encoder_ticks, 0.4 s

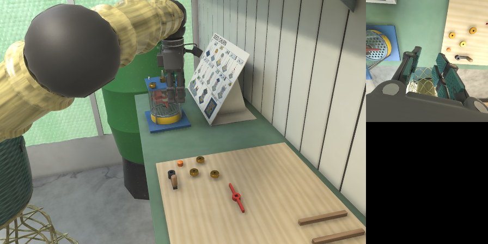R joints 127 36 68 105 -62 -84 84, 685 -92 203, 0 0 -100, -37 -93 0, 35. Torso joints 526. Base. Camera 445 -900 555, 26 84 -47, 94 -33 -6
3488,2457,2824,3244,1347,1089,3000,35,526,0,0,2048

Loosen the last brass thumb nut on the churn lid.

3537,2345,2820,3204,1429,1117,3328,35,527,0,0,2048
